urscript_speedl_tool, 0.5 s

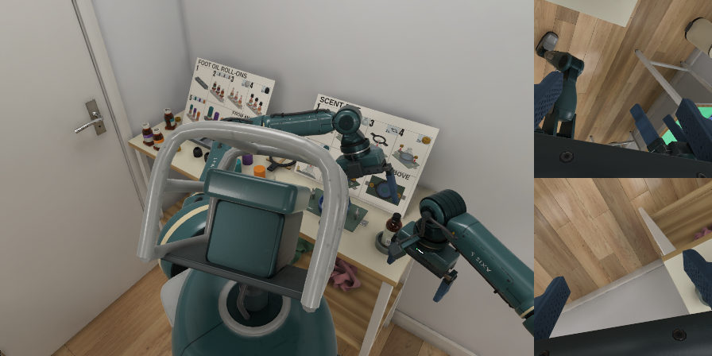R 312 677 464, 0 100 0, -60 0 80, 110. L 245 615 646, 31 87 -39, 82 -45 -36, 110. Base. Camera 855, -1 64 77, 100 2 0

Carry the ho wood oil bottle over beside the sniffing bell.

speedl(in_tool([0.000, 0.000, 0.000, 0.00, 0.00, 0.00]), a=5) # right
rq_move(0) # right
speedl(in_tool([0.027, -0.035, 0.007, 0.51, 0.11, 0.58]), a=5) # left
rq_move(0) # left
set_base([0.000, 0.000, 0.000])
